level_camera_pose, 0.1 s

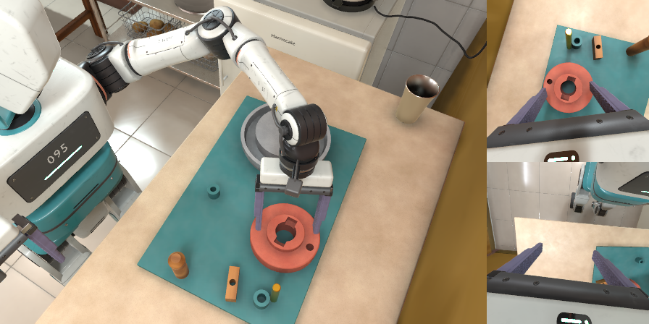R -347 614 156, 0 100 0, 55 0 84, 128. L 92 747 327, -3 97 -26, -100 -1 6, 109. Camera 1837, 0 84 54, 100 0 0
R413653289500600500555500584128 L523687332497597474400499506109

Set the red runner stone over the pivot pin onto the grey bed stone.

L523688332498597474400499506109
